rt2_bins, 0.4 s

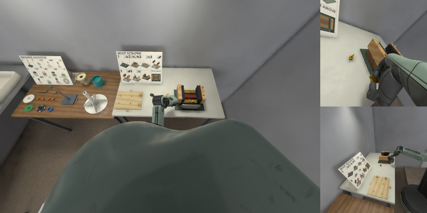R 403 -339 84, 0 0 -100, 9 -100 0, 8, tips 23 36 128, 24 73 130, 8 53 80, -13 50 71. Base. Camera 84 -35 890, 39 -25 -89, -55 -83 0

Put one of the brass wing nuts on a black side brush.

0 123 83 176 128 127 156 255 127 130 128 128 126 127 128 128 126 128 129 126 128 128 128
